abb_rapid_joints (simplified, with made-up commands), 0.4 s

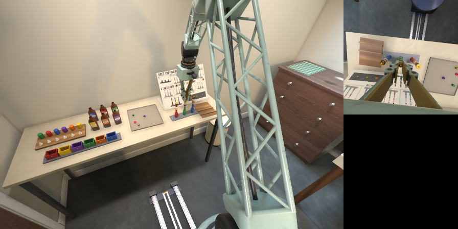R joints 17 45 92 0 43 163, 840 -253 169, 0 0 -100, 1 100 0, 13. Torso joints 146. Camera 57 178 803, 69 -28 -67, -38 -92 0
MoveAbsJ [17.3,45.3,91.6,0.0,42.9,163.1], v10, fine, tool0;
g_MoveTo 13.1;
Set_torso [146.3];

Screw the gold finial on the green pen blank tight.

MoveAbsJ [17.3,46.1,91.7,0.0,42.0,163.8], v20, fine, tool0;
g_MoveTo 8.1;
